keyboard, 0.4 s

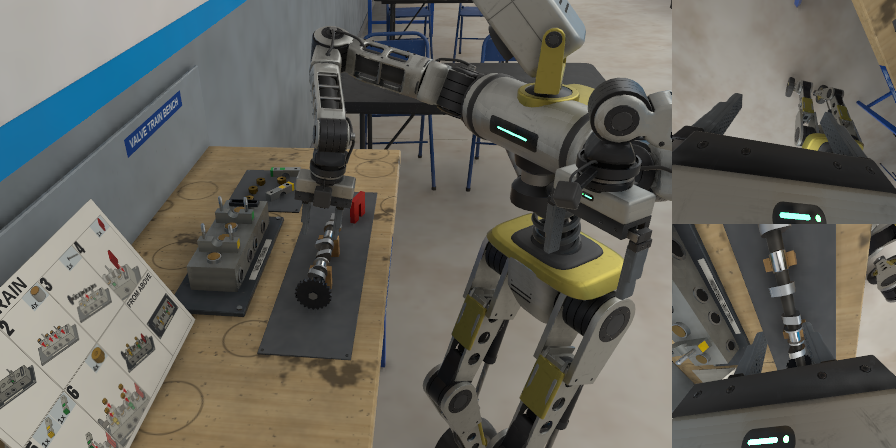R -54 631 1059, -15 99 2, 98 15 -13, 51. L 309 453 653, 0 100 0, -46 0 89, 110. Base. Camera 745, -2 50 86, 100 4 0

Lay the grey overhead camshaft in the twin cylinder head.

R> d6 f19 s1 j1
